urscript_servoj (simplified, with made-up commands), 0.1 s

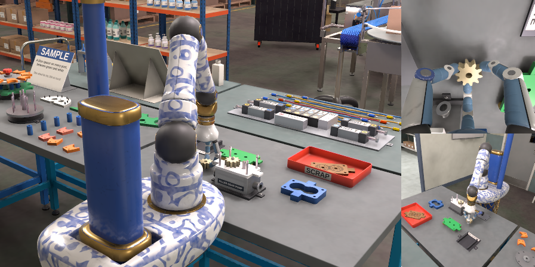R joints -35 38 -10 108 10 35 49, 459 208 25, 0 0 -100, 87 -49 0, 39, tips 0 -26 145, 28 16 146, -22 11 145. Torso joints 579. Base. Camera -877 -813 784, 73 57 -36, 62 -79 1
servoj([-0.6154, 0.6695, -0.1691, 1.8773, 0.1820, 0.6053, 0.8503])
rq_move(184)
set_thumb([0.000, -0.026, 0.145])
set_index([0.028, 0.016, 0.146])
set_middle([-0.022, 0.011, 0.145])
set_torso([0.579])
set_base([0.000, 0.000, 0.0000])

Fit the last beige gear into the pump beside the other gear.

servoj([-0.6254, 0.6008, -0.1879, 1.8798, 0.1680, 0.6720, 0.8646])
rq_move(211)
set_thumb([0.000, -0.015, 0.142])
set_index([0.011, 0.005, 0.139])
set_middle([-0.008, 0.008, 0.140])
set_base([0.000, 0.000, -0.0001])
